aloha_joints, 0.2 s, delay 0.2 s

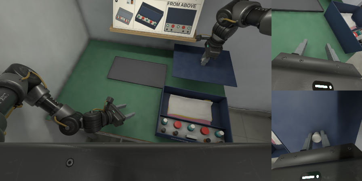R joints 93 30 -121 56 -66 18 41, 637 -394 131, 0 0 -100, 98 -19 0, 27. L joints 63 26 -144 122 48 -43 61, 367 40 50, 47 -67 -58, -73 -66 18, 62. Torso joints 809. Base. Head 0 60. Camera 117 0 688, 50 0 -87, 0 -100 0
[1.099, 0.460, -2.508, 2.130, 0.838, -0.745, 1.067, 0.56, 1.615, 0.522, -2.109, 0.980, -1.151, 0.310, 0.708, 0.25, 0.809, 0.000, 0.000, 0.000, 0.001, 1.046]

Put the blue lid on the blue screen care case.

[1.084, 0.454, -2.510, 2.104, 0.841, -0.732, 1.071, 0.56, 1.616, 0.571, -2.093, 1.105, -1.135, 0.248, 0.774, 0.00, 0.818, 0.000, 0.000, 0.000, 0.003, 1.046]
